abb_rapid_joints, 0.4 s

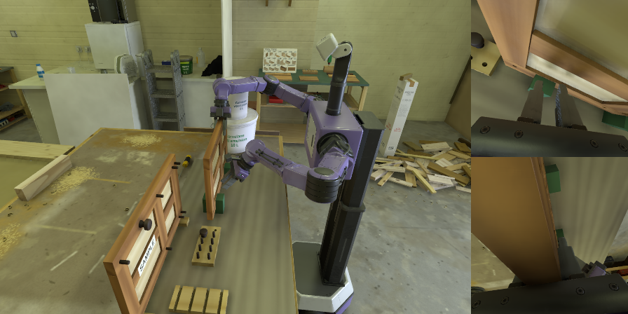R joints 112 19 83 72 95 94 113, 554 13 284, 0 38 -92, -100 0 0, 28. L joints 123 72 56 133 40 76 64, 501 251 162, 61 0 -79, 23 -96 17, 23. Torso joints 787. Base. Camera 358 1207 866, 9 -86 -51, -99 -10 0
T_ROB_R: MoveAbsJ [112.1,19.1,82.7,71.7,95.4,94.4,113.4], vmax, fine, tool0;
T_ROB_R: g_MoveTo 28.4;
T_ROB_L: MoveAbsJ [123.5,71.6,55.7,132.8,39.6,75.9,63.6], vmax, fine, tool0;
T_ROB_L: g_MoveTo 22.5;
Set_torso [787.4];
Set_base [0.0,0.0,0.0];

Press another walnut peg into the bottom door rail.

T_ROB_R: MoveAbsJ [110.8,19.2,82.6,71.6,95.4,93.2,113.4], vmax, fine, tool0;
T_ROB_R: g_MoveTo 18.2;
T_ROB_L: MoveAbsJ [127.8,91.2,51.1,128.0,46.2,76.1,25.7], vmax, fine, tool0;
